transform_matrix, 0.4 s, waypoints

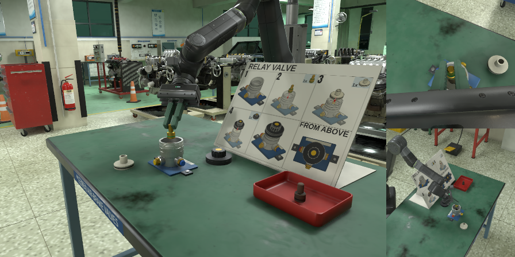R 632 -304 922, 74 -3 -67, -4 -100 0, 12. Camera 1350 -21 1111, -92 -28 -26, -29 96 -3
matrix: 0.671 -0.038 0.740 0.632 -0.024 -0.999 -0.030 -0.304 0.741 0.003 -0.671 0.922; gripper: 0.012

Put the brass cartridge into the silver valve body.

matrix: 0.673 -0.038 0.738 0.631 -0.025 -0.999 -0.029 -0.304 0.739 0.001 -0.674 0.913; gripper: 0.000
